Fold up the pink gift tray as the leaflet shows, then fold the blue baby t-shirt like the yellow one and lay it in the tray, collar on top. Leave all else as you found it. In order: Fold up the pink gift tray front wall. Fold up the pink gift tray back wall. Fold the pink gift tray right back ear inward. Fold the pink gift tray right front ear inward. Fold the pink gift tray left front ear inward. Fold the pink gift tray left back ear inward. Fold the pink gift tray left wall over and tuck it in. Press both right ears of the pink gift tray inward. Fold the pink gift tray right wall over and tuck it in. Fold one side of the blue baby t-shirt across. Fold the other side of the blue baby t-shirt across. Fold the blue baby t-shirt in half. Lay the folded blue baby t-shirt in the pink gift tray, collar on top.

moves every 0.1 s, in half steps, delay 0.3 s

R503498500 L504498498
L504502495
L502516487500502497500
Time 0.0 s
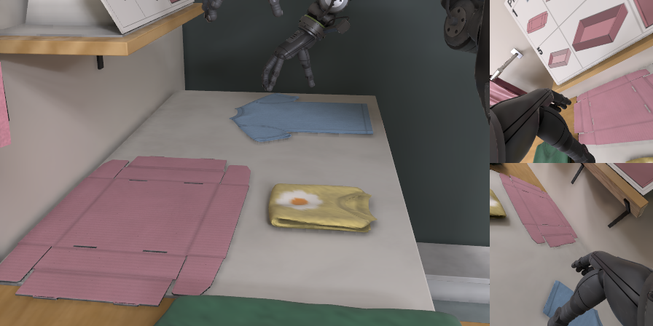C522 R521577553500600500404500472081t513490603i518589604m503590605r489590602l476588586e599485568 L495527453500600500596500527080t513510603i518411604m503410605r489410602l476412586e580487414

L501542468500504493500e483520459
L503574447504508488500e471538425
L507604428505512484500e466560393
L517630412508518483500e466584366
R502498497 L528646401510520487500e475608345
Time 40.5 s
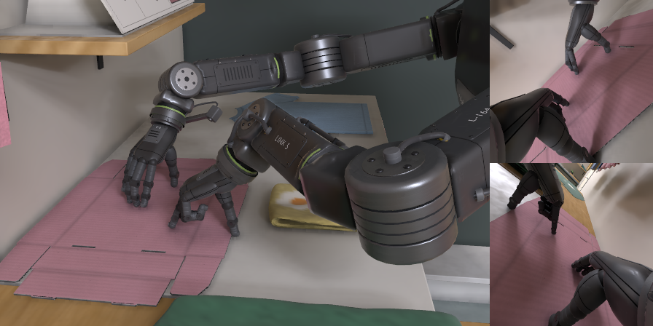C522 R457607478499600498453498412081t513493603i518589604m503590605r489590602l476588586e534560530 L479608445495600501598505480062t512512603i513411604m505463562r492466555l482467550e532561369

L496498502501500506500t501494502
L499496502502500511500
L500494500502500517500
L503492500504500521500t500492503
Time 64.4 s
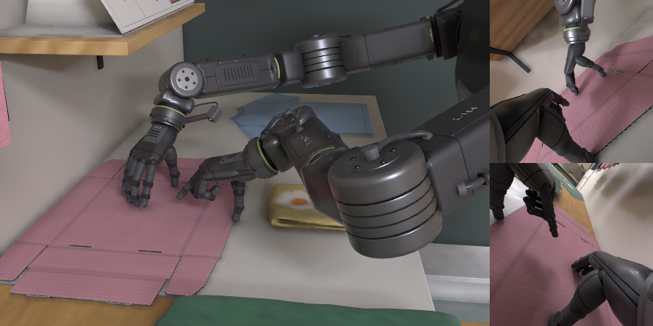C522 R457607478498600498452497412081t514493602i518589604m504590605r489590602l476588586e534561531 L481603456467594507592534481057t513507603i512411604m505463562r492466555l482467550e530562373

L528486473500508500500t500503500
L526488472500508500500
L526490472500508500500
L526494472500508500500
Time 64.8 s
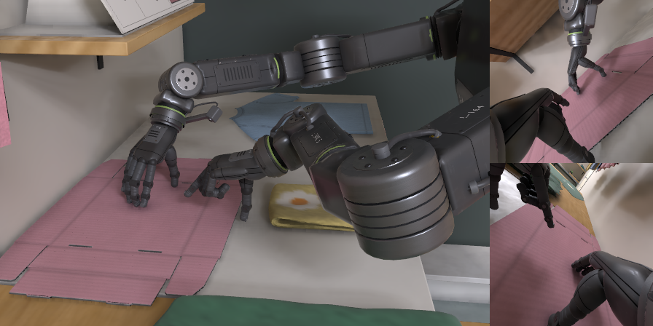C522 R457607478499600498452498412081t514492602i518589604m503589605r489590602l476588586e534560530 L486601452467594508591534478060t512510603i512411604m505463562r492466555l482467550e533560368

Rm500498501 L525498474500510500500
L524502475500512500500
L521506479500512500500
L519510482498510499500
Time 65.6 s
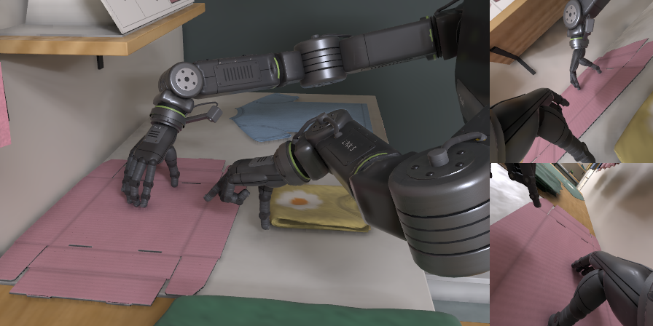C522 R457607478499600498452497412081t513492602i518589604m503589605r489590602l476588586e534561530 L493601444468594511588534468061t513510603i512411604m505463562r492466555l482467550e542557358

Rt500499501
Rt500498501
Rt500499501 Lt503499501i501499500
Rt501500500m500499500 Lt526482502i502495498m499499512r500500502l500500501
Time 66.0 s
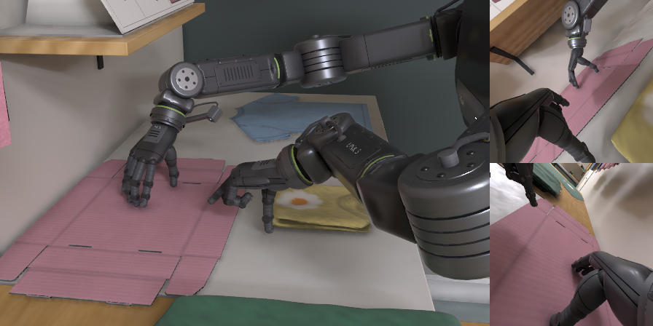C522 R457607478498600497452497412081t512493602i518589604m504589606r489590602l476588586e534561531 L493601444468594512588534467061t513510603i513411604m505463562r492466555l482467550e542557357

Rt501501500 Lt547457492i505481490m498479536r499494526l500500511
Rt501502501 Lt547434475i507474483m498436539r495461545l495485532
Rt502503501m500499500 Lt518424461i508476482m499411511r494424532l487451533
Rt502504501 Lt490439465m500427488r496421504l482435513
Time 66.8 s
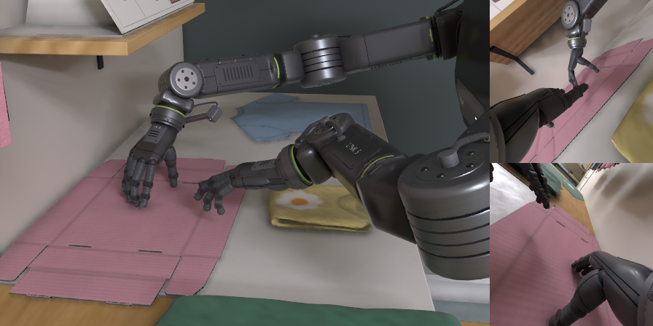C522 R457607478499600498452498412081t512492603i518589604m503590605r489590602l476588586e534560530 L493601444468594512588534467026t554417564i522385587m503373589r486387590l466408581e542557357

Lt485528510i493567519m501581490r504571502l509545507
Rt502501500m500499500 Lt475536502i497561510m502569462r506576473l515563484
Lt475533495i500537500m505536459r505549457l513551468
Rt503501500 Lt482522493i500512498m502508477r503517466l509522467
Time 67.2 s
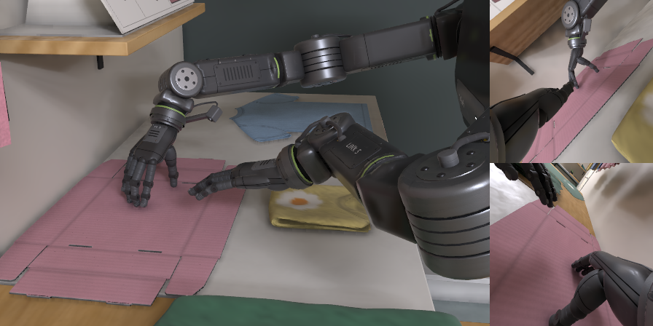C522 R457607478498600498452497412081t513493603i518589604m504590605r489590602l476588586e534560531 L493601444468594512588534467000t544429574i514418606m500428603r487417600l468417584e542557357

Lt491510496i500506498l504503486
Lt496503498i501505498m500500498r500501495l501500495
Lt498502499m500500499
Li500502499l500500498
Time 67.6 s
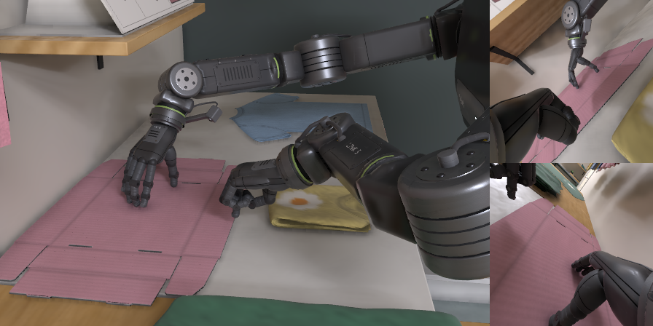C522 R457607478499600498452498412081t513492603i518589604m504590605r489590602l476588586e534560530 L493601444468594512588534467000t521460569i514455606m505463563r492466559l481468553e542557357

Li500502500l500500499
hold
hold
Li500499500
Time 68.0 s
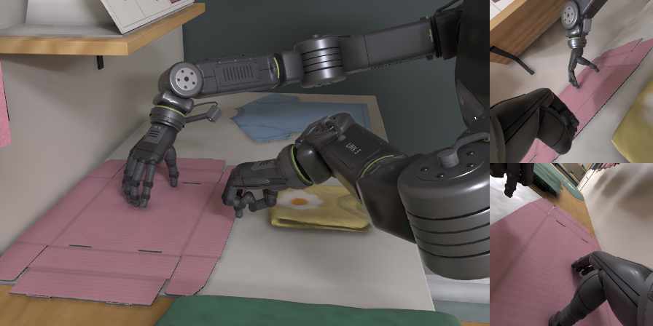C522 R457607478499600498453498412081t513492603i518589604m504590605r489590602l476588586e534560530 L493601444468594512588534467000t518463568i515460604m505463562r492467556l481468551e542557357

hold
hold
Rm499499501 Li500499501
hold
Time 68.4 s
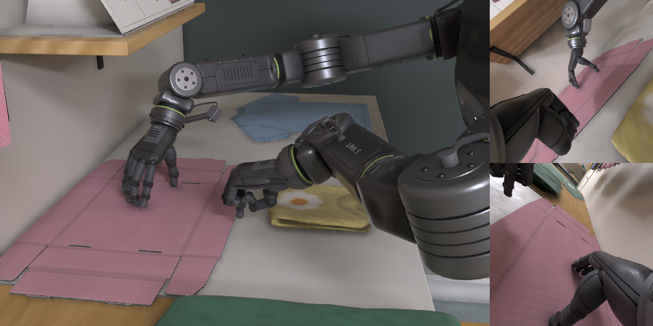C522 R457607478499600498453498412081t513492603i518589604m504590605r489590602l476588586e534560530 L493601444468594512588534467000t518463568i515461604m505463562r492467556l481468550e542557357

Rt503501500
hold
hold
hold
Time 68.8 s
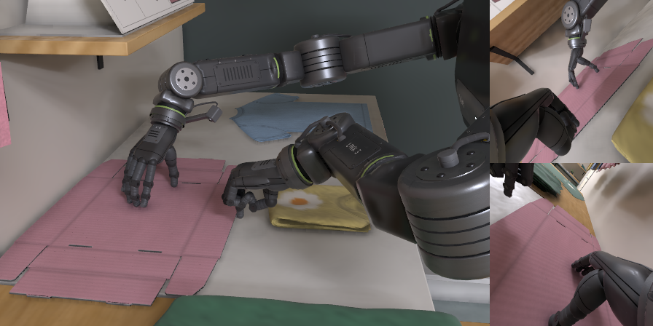C522 R457607478498600498453497412081t514493603i518589604m503590605r489590602l476588586e534560530 L493601444468594512588534467000t518463568i515460604m505463562r492467556l481468550e542557357

hold
Rm500499501
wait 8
Rt501501501
hold
hold
Rt501501500
hold
hold
hold
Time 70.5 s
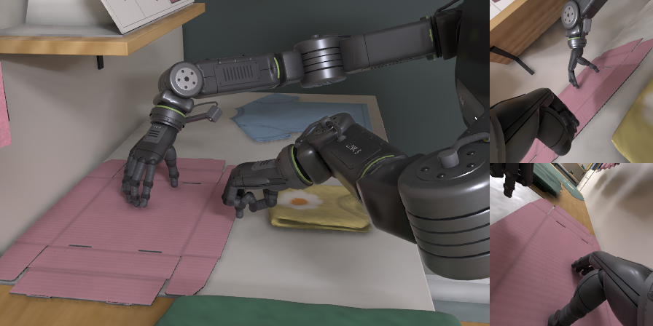C522 R457607478498600498452497412081t514493603i518589604m503589605r489590602l476588586e534560530 L493601444468594512588534467000t518463568i515460604m505463562r492467556l481468550e542557357

hold
hold
Rt500501500
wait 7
Rm499500500
Rm499500500
Rm499500500
Rt500501500m500500501
Rm500500501
hold
L500508500502498501500
L498518499
L497526498500496503500
L497528498500494503500
L497526498
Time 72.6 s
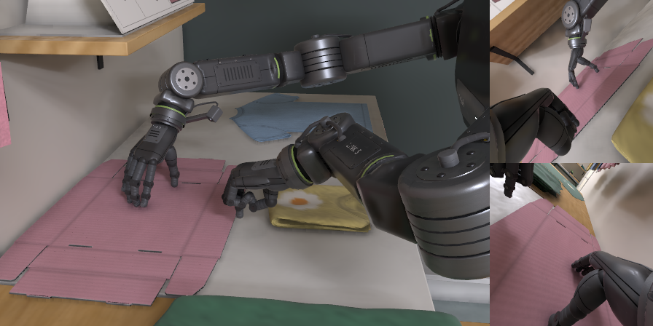C522 R457607478498600498452497412081t513493603i518589604m503590605r489590602l476588586e534561531 L493602444468594512588535468000t518463568i515460604m505463562r492467556l481468550e542558357

Rt499501500m500499500 L497520500e496506505
L497514500e496502505
L496510502e495500504
L494506501
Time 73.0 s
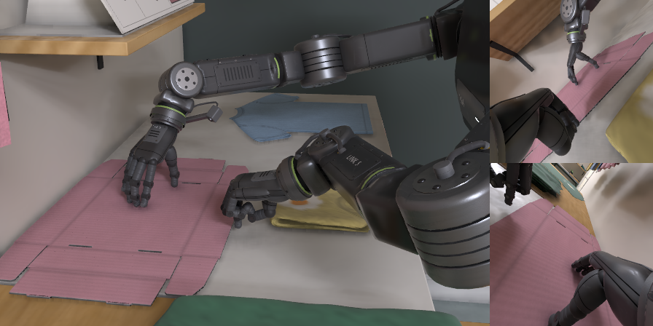C522 R457607478498600498452497412081t513493603i518589604m503590605r489590602l476588586e534561531 L492606444466593511589536470000t518463568i515460604m505463562r492467556l481468550e542560358

L493504502
L493502502
L492502501
Li499498501
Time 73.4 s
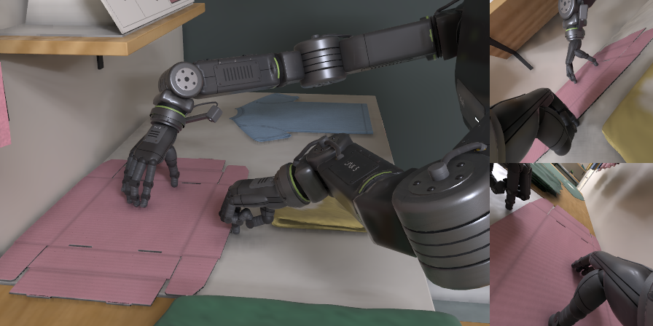C522 R457607478499600498452498412081t513493602i518589604m503590605r489590602l476588586e534561530 L492608444466593511589536470000t518463568i515461604m505463562r492467556l481468550e542560358

L494502501
Rm501499501 L496500502500500503500i499497501
hold
L499496502501500506500
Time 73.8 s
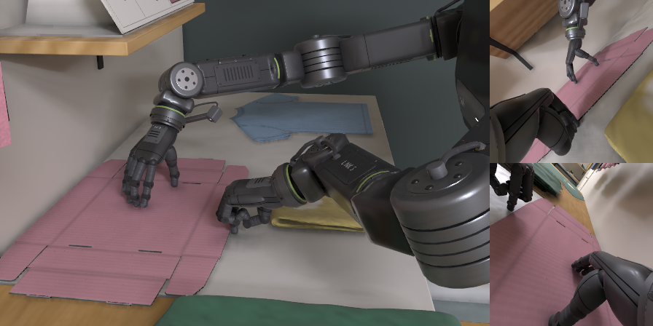C522 R457607478499600498452498412081t513493602i518589604m503590605r489590602l476588586e534561530 L491608444466593511589536470000t518463568i515461604m505463562r492467556l481468550e542560359

L500494500501500506500
L500492500502500507500
L500492500
L500494500502500504500
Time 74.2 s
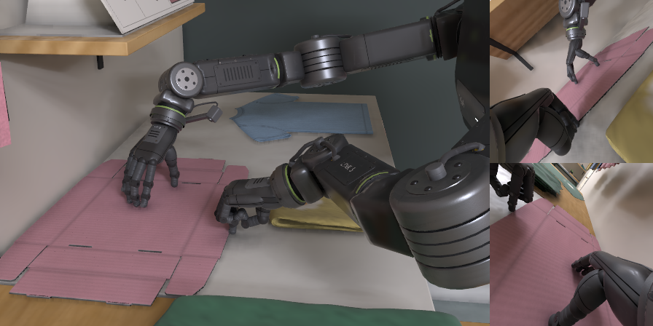C522 R457607478499600498452497412081t513493602i518589604m503590605r489590602l476588586e534561531 L490608444464593512588538470000t518463568i515462604m505463562r492467556l481468550e542561359

hold
hold
Li500499500
hold
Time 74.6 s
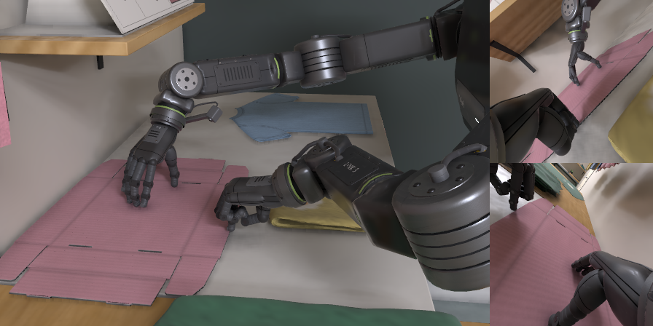C522 R457607478499600498452497412081t513493602i518589604m503590605r489590602l476588586e534561531 L490607444462592513587540471000t518463568i515461604m505463562r492467556l481468550e542561358

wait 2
Li500499501
hold
R504502501m500499501 L503500502
R504494501 L507498500500500497500i499498501
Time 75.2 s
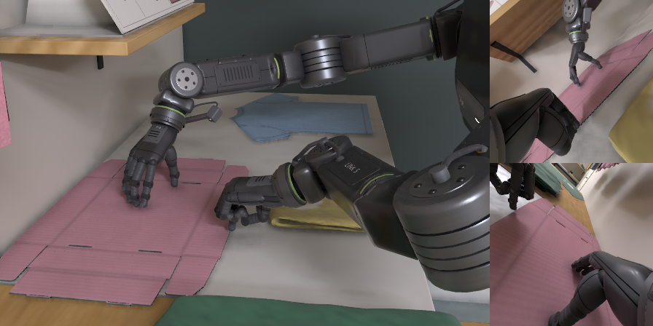C522 R457607478499600498452497412081t513493602i518589604m503590605r489590602l476588586e534561531 L490607444462591513587541471000t518463568i515462604m505463562r492467556l481468550e542561358

R504484501 L513498500498500496500
R503474502t500498501 L514500498498500496500
R506468505t500496501 L513502500498500496500
R513468510m500501500e500482520 L510506500
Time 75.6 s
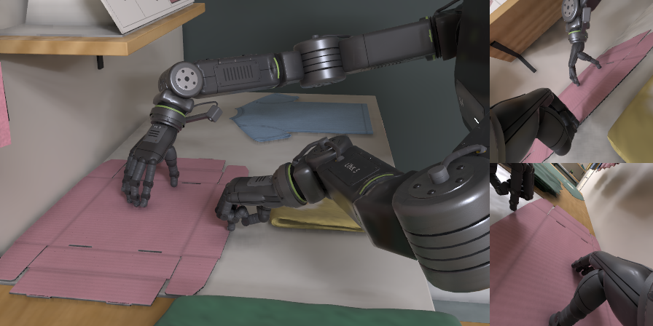C522 R457606478499600498452498412081t513493603i518589604m503589606r489590602l476588586e534560531 L491607444463592512587539471000t518463568i514460605m505463562r492467556l481468550e542561358

R518470516m500501499 L504506501
R525476524 L499506502
R529480527 L496504502
R533486530 L493502502
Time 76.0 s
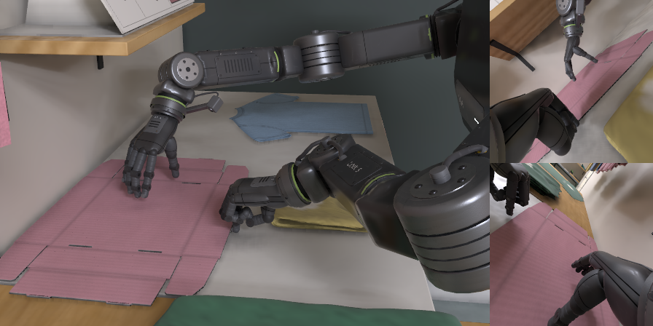C522 R459601480499600499452498412081t512489603i518589604m503590606r489590602l476588586e534558534 L492608443464593512588538471000t518463568i514460604m505463562r492467556l481468550e543561358

R529490527 L490500503
L489500504i500499500
L488500503
R505498504 L486500502
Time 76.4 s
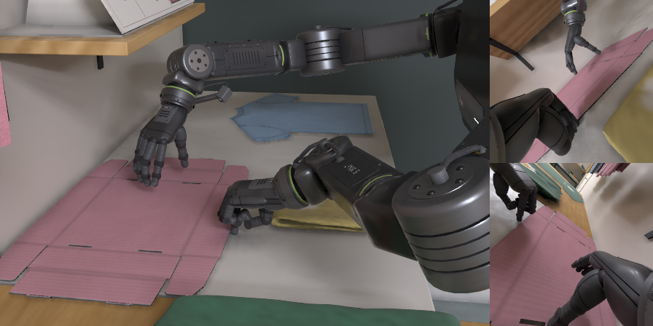C522 R463599484499600499452498412081t512489603i518589604m503590605r489590602l476588586e537558543 L490608444464593512588537471000t518463568i515461604m505463562r492467556l481468550e542561358

L486500502i500498501
L488500503i499495502
L490500503
L492500501i499496501
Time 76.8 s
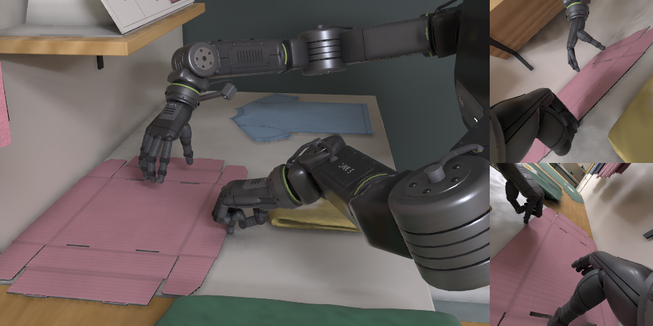C522 R464599485499600498452498412081t512489603i518589604m503590605r489590602l476588586e537558544 L488608444464593512588537470000t518463568i515462604m505463562r492467556l481468550e542561359

R502500501 L493500502i499496501
L493500502i499496501
Li499493502
L496500502i498492503
